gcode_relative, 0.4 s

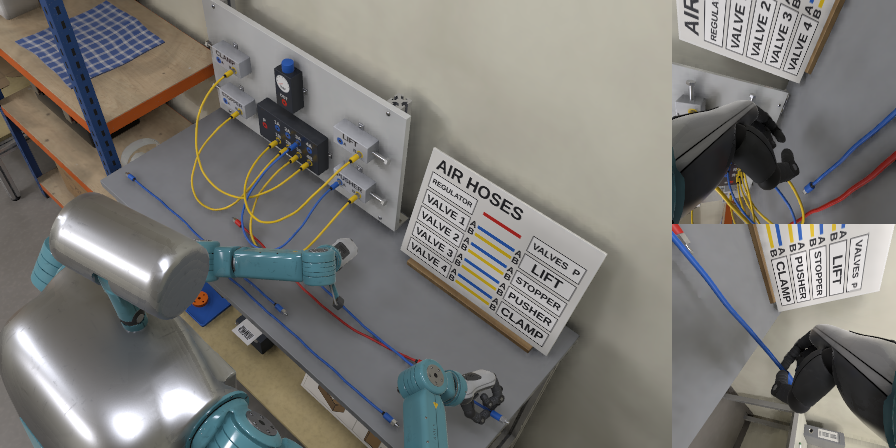R 507 -439 91, 4 -60 -80, 100 -2 7, 0, tips 17 36 106, 19 54 108, 6 44 63. L 555 49 92, 6 47 -88, -100 1 -7, 5, tips 17 -32 106, 18 -62 108, 6 -43 74. Base. Camera -98 -592 1337, 46 44 -77, 69 -72 0

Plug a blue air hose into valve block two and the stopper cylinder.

T1 G91 G1 X31.3 Y-45.9 Z46.0 A-6.7 B0.0 C1.0 S0.0
T1 M100 (thumb) 0.9 4.1 -2.0
T1 M100 (index) 1.3 -4.2 -1.7
T1 M100 (middle) 0.0 1.0 0.1
T2 G91 G1 X-2.9 Y0.3 Z-17.3
